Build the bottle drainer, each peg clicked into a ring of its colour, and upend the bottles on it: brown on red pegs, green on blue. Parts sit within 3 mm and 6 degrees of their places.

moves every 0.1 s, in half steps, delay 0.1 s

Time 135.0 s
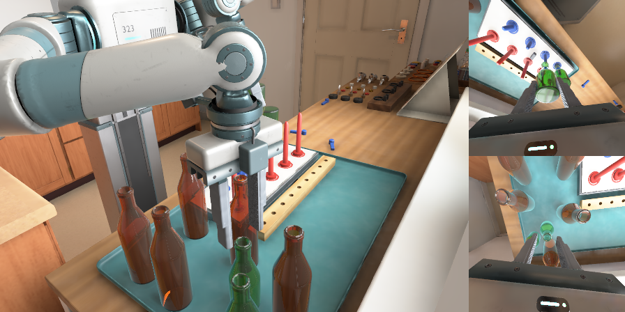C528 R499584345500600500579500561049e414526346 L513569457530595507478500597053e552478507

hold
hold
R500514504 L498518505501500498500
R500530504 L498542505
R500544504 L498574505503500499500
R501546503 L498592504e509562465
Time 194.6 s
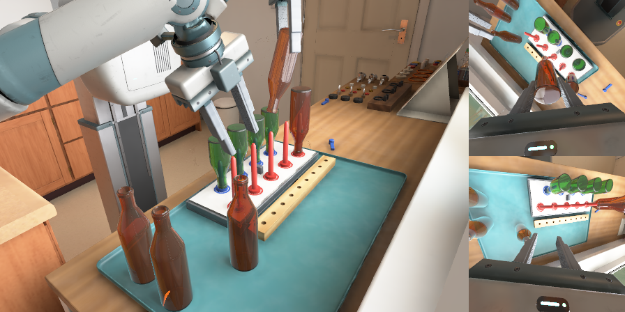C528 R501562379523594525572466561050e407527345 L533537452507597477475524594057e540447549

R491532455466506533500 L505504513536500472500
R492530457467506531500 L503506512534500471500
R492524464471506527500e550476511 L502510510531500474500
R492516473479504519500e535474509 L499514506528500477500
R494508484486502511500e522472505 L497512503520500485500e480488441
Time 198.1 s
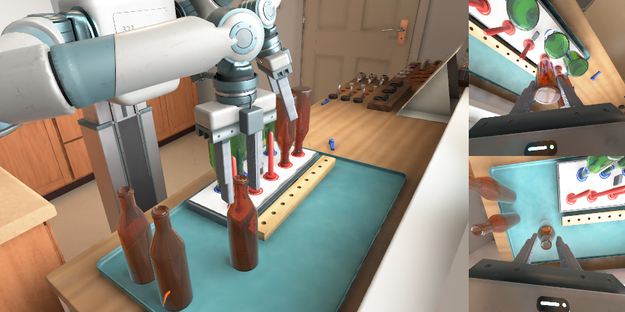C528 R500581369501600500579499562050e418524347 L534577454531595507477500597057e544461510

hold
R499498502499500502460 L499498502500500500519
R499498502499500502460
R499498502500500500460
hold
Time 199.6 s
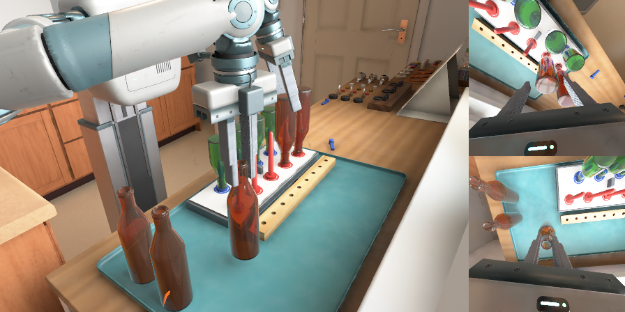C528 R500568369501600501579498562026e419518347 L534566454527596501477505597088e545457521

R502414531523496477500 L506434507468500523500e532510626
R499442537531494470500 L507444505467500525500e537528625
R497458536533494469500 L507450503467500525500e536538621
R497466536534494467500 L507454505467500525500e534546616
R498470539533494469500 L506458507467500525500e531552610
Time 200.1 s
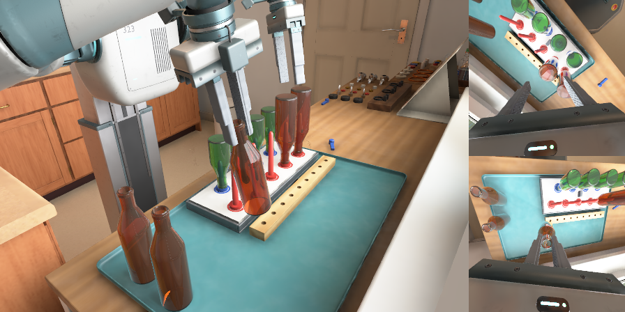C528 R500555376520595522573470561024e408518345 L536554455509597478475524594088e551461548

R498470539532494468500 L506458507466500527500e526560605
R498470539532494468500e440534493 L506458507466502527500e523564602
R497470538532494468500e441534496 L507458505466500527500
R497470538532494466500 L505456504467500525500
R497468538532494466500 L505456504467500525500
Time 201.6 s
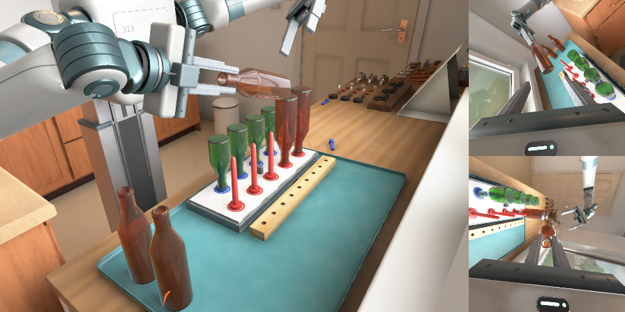C528 R498536398560524576517403517024e376547347 L535530451464547420449562559088e557500591

R490466528531496470500 L448504435468500523500
R490472522524496476500e495548515 L446510433471500520500
R492480514517496481500 L451510442477500518500
R496488509511498490500 L467508461484500512500
R497492507 L480504480
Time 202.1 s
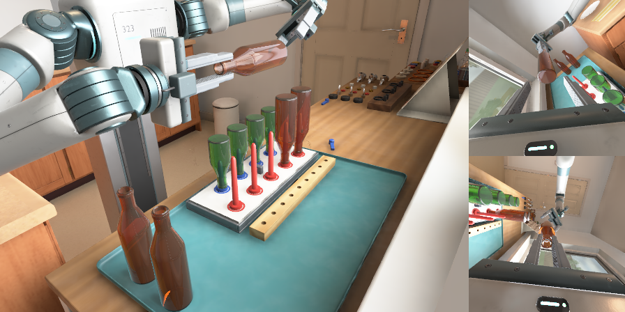C528 R497531402560501580501400501024e375556350 L526532438459526413439564547088e563511582

R498494505503500497500
hold
hold
hold
hold
L487498485
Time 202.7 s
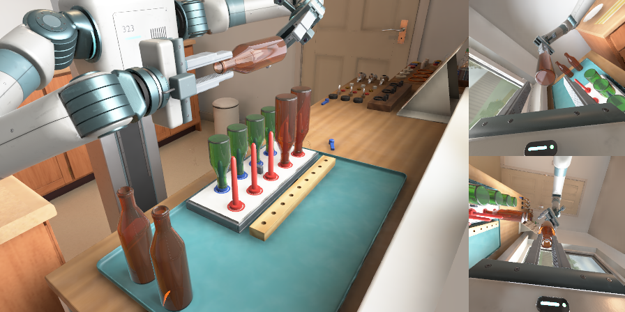C528 R496531403560500580500400500024e374556350 L525532437459524412439564546088e563512581

L476496470500502500500
L464496453500504500500
L458498447
L459498449498504499500
L463498455
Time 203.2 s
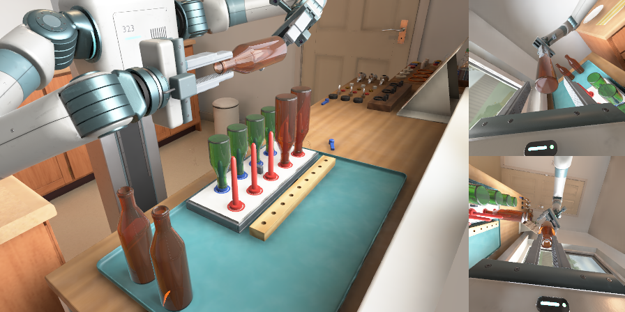C528 R496531402560500580500400500024e374556350 L518532428457524413440564548088e566508570

L477496472
hold
L496498500
hold
hold
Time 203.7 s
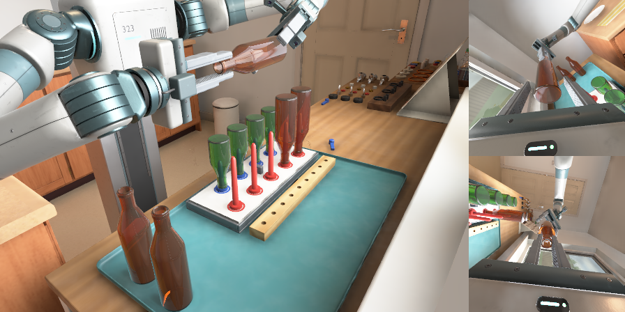C528 R496531403560500580500400500024e374556350 L516532424456523413440565548088e567506565

L499498502500500500460
L499498502500500500460
L499498502500500500460
L498496504500500500490
L498496504500500500490
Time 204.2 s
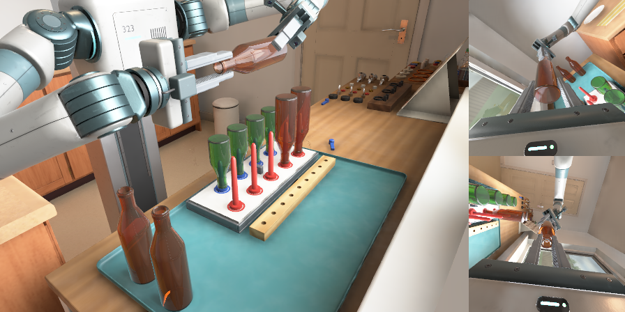C528 R496530402561500579500400500024e374556350 L516532424456524413440564548057e567506565

L497498503499500502490
L497498501
hold
L499496502500500500500
R498498504502498496500
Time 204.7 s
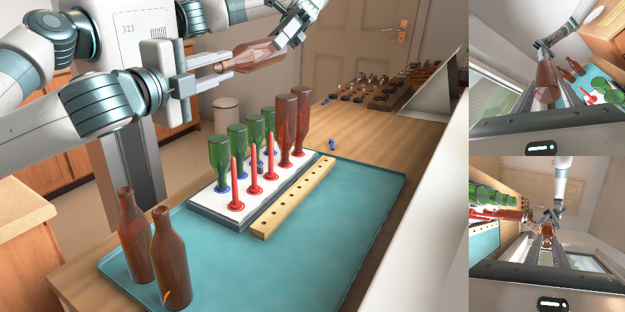C528 R496530402561500579500400500024e374556350 L516532424456523413440564548057e567506565

hold
hold
hold
hold
R498496504500500500526
hold
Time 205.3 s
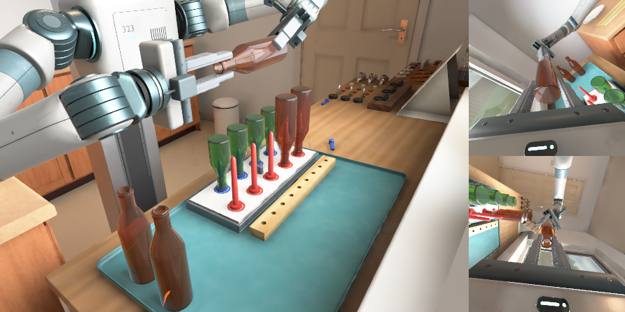C528 R496531402560499580500400499024e374557350 L516532424456524413441564548058e567506565

R498498504
hold
R487498490 L501498507
R469498467 L510498517
R456506452493500506500 L514498523503500497500
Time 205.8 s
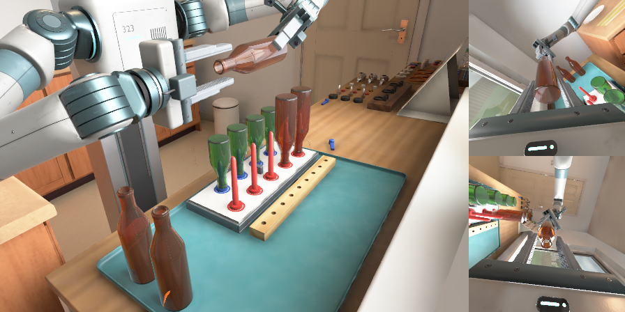C528 R496530402560499580500400499050e373556350 L516532425456524413440564548057e567506566

R454522456484502517500 L510500522510500491500e490458509
R456532465474504526500 L503502514521500483500
R459540469468506532500 L500504509528500477500
R459542469466506533500 L500504509534498473500
R459544469466506533500 L503504512536498472500
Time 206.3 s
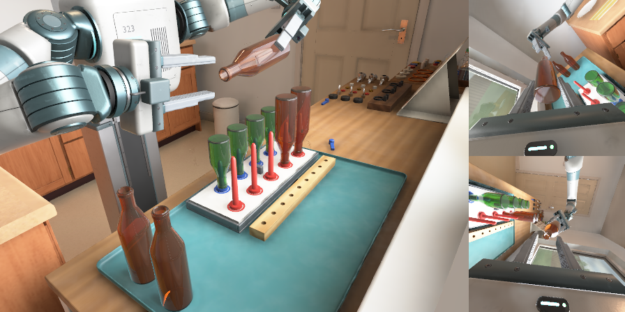C528 R487536393561520577514402514050e363545349 L518533428459539417447563556057e562487565

R460544472466506533500e485446494 L505504513537498470500
R460544472466506533500e487450494 L504504515537498470500
R459542469465506535500 L504506515535498470500
R457540468465506535500 L506502516534498471500
R457540468466506533500 L506502516536500472500
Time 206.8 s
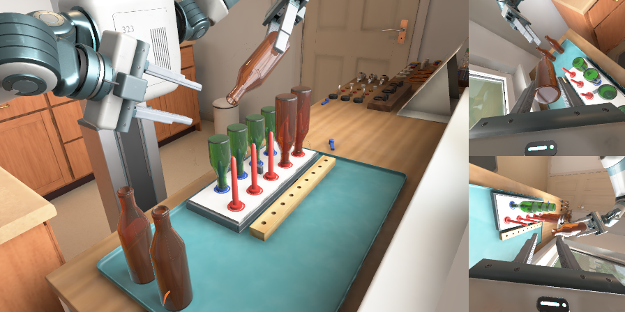C528 R478546385555552565539415536050e360535348 L519535430472568432459556572057e549459555

R457540468466506533500 L506502516536500472500
R457540468466506533500 L504504517536500472500e447436437
R455538467466506533500 L504502517534500471500e459456438
R455536467466506533500 L505502518534500471500e466466437
R455536467465506535500 L507500518534498471500e457464433
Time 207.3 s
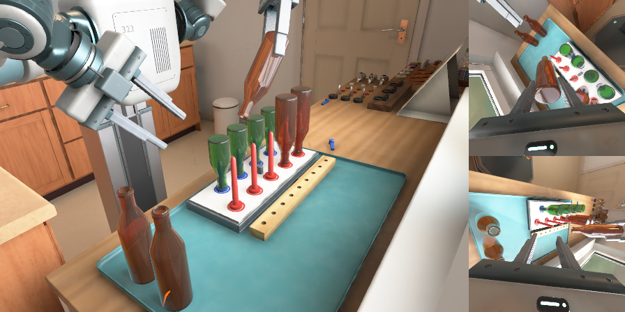C528 R469555378542578546559438552050e361530347 L520536433488588454469541586057e537445542

R455536467465506535500 L508502517534498471500e455468428
R454536466465506535500 L506502516535498470500e461478424
R454534466466506533500 L504502515535500470500e458480421
R454532466466506533500 L504502517536500472500e449478417
R455530467468506534500 L504504515536500472500
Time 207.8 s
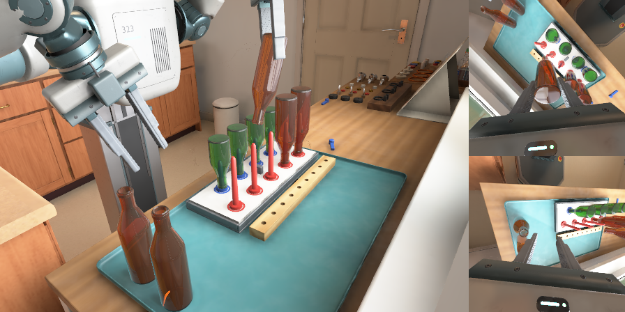C528 R459563370521595522573469561050e366528346 L522537436509597480476522594057e527438526

R455530469468506532500 L504506515534500471500
R461524474473504527500 L503510512532500472500
R471516481480502520500 L500514509528500477500e470508424
R482508490488502512500 L498514505520500485500e492518440
Re507492499 L498510504510500491500e503518462
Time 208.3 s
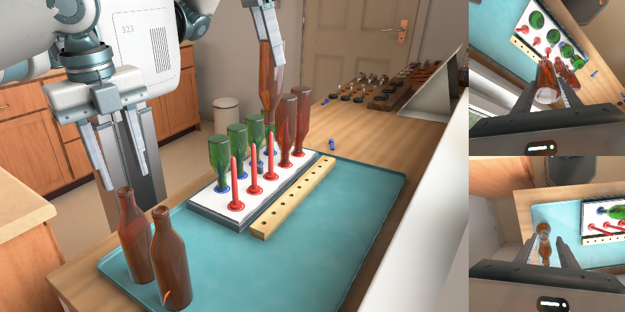C528 R451569363502600503579497562050e371528345 L522540438528596504478502598057e518437510

R497500501497500503500
hold
hold
hold
L499498502
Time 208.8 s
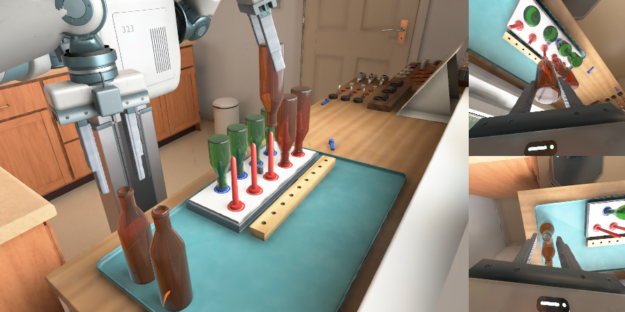C528 R450569363500600500579500562050e371527345 L522541438531595507478500598057e518437508

hold
hold
hold
hold
R500510504 L497518503
R500522504 L495542502501500498500
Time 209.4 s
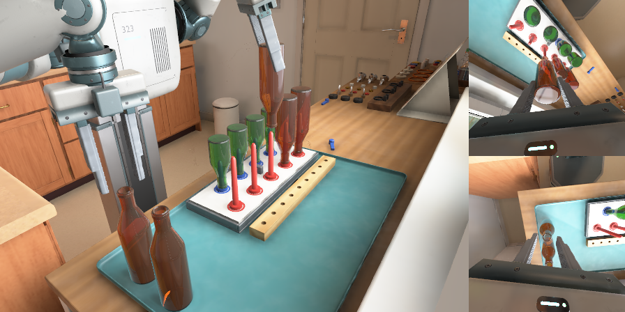C528 R450569363500600501579500562050e371527345 L522541438530595507478500598057e518438508

R501532503 L495578502
R499534502 L497602501e510538443
R499532502 L498620504
R500532504 L498620504e537566440
R500530504 L498604505e544570449
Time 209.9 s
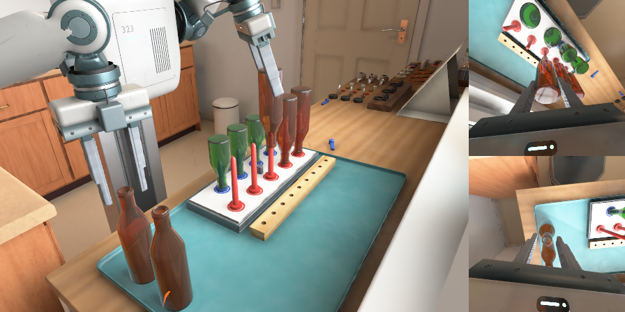C528 R450577363500600501579500562050e370530345 L522561438531595507478500598057e521446497

R500528504 L498584504e546568461
R501520503 L500558504e538554473
L498538504e531544483
L498518504
hold
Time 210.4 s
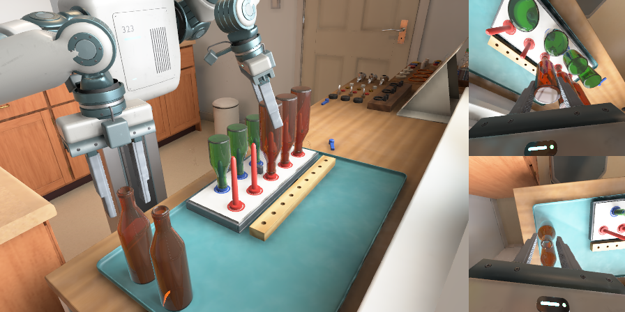C528 R451582363500600501579500562050e369531345 L522576438531595507478500598057e528457491

hold
hold
L499498502
R500498504498500499460 L499500502500500500519
R500496504498500499460
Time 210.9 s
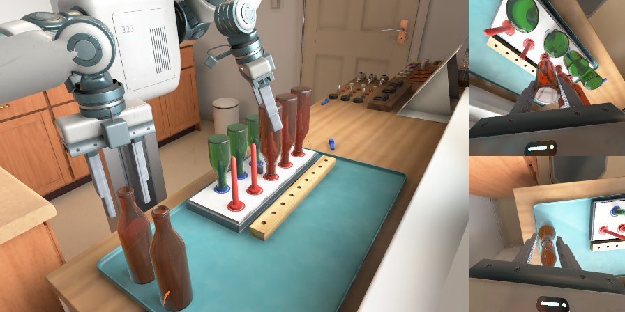C528 R451581363500600500579500562032e369531345 L522577438531595507478500598060e529457491

R500496504500500500468
hold
hold
hold
hold
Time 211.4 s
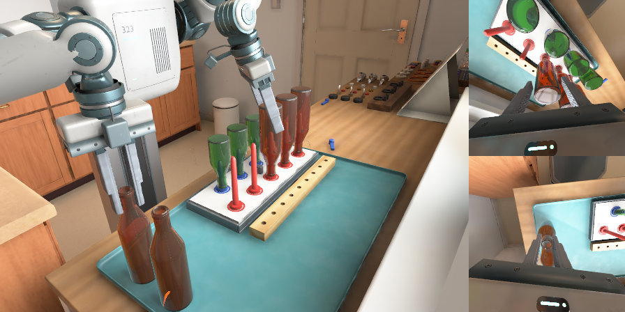C528 R451581363500600500579500562027e370531345 L522577438531595507478500598076e529457491

hold
hold
hold
hold
R501466503 L499470502497500503500
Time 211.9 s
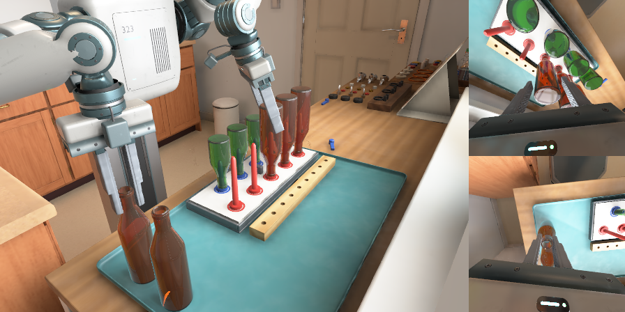C528 R451581363500600501579500562027e370531345 L522577438531595507478500598076e529457491

R501434503 L499442502493500506511
R502396505501500498500 L499422502486500511500
R506380511504500495500e516448494 L499424502479500517500
R518390519513498486500e499446497 L500432500473500521500
R529414524523496477500e482462501 L499442497468500523500
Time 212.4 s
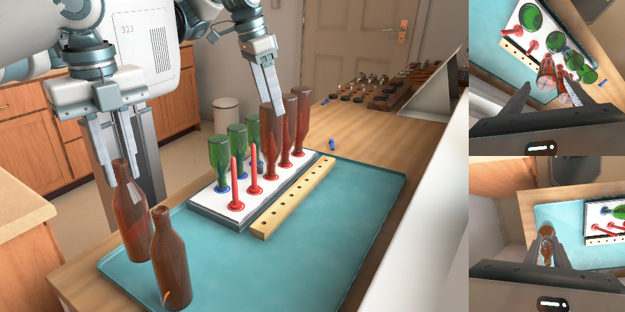C528 R452563364503600503578496562027e372523345 L522564437523597497478508597087e534452506

R535442529531494470500e472486505 L498450495467498525500
R537458529532494468500 L495458496467500525500
R539466530532494466500 L498462495467500525500
R540470533532494466500 L499464497466500527500e550532594
R540472533532494466500 L499466497466500527500
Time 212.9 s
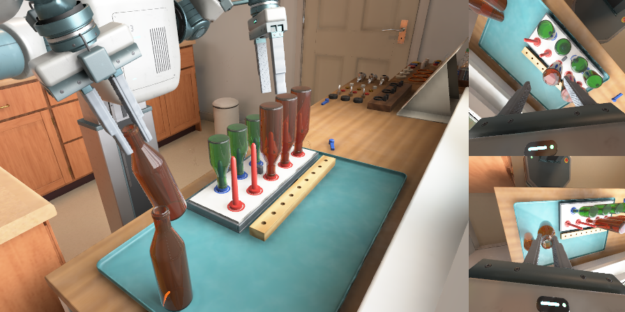C528 R460554370525593527571464560026e365523346 L521555436505596473474527593087e545455528

R538470532532494468500 L499464497466500527500
R536468531532494468500 L497466497467500525500
R536468531532494466500 L500466496467500525500
R536468531532494466500 L497466497467500525500
R537468529534496467500 L495466496466500527500
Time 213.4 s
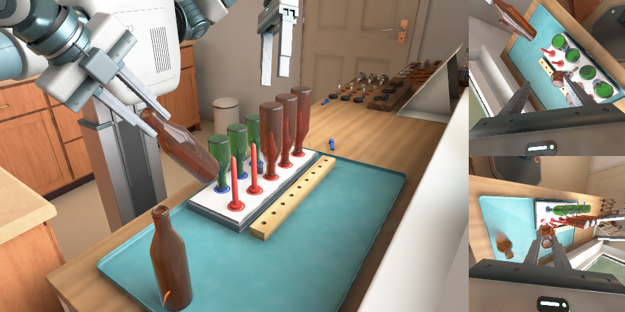C528 R468548376544575549556435551026e359526348 L521547434488586450467544584087e554465546

R535468529533494469500 L493466495466500527500
R535466529532494468500 L494466493465500526500
R535466529532494468500 L495468491465500524500e526566555
R533464530532494468500 L493468490465500524500e524568550
R533464530534494467500 L491468490467500525500e524570541
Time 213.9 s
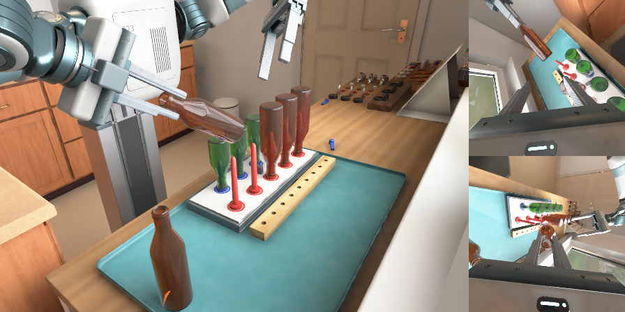C528 R476541382556549567536413534026e358532348 L520541432473567431458556571087e560479560

R532464527534494467500 L490468489466500527500e523576536
R533464525532496466500 L489470486466500527500e521576527
R532466527532496468500 L486474483466502527500e522584519
R530466526532494468500 L483476479467502525500e522582510
R527468523530494472500e533564504 L483478479468500523500e521586503
